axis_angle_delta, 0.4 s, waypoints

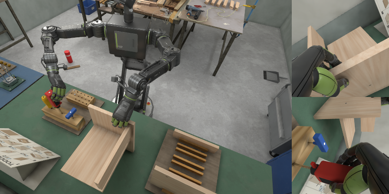R 597 -292 1029, 67 -24 -71, 32 95 -1, 37, tips 16 18 124, 21 70 125, 4 70 126, -13 69 122, -28 68 109. L 698 114 1087, 2 -18 -98, -98 21 -6, 11, tips 17 -32 124, 21 -58 124, 9 -58 124, -12 -58 121, -27 -58 109. Base. Camera 1086 289 1778, -63 -8 -77, -19 98 6

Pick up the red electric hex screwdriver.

right position: 0.0 0.0 0.1; rotation: 0.86 -0.50 -0.05 0.1; gripper: 2.2; thumb: -0.2 1.9 -0.4; index: 0.0 -0.9 -0.2; middle: 0.0 -0.6 -0.2; ring: 0.0 -0.4 0.0; little: 0.1 -0.1 0.0
left position: -0.2 0.4 -2.4; rotation: 0.47 0.62 0.63 1.4; gripper: 0.0; thumb: 0.6 -4.8 -3.0; index: -0.1 2.5 -1.3; middle: -0.4 1.3 -0.5; ring: 0.0 0.4 -0.1; little: -0.1 0.2 0.0
base: 0.0 0.0 0.0
